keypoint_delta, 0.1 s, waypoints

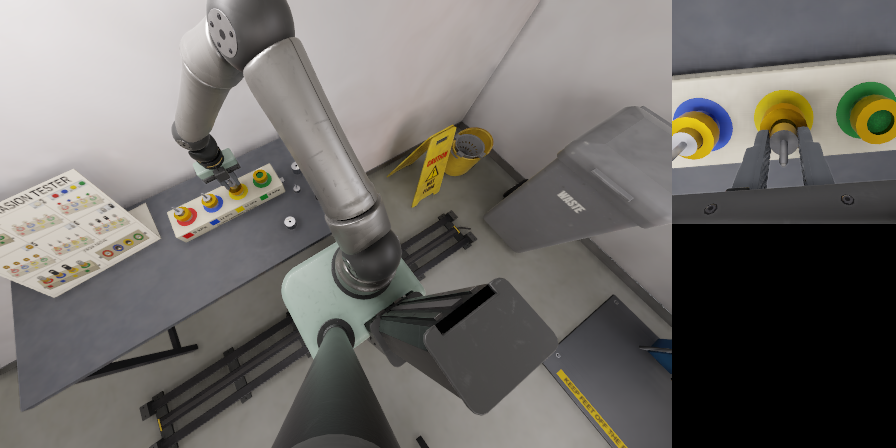R -347 643 401, 0 100 0, 85 0 52, 24. Base. Camera 755, 0 93 37, 100 0 0

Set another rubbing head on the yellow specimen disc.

R500510500504500503496500498 B500500500
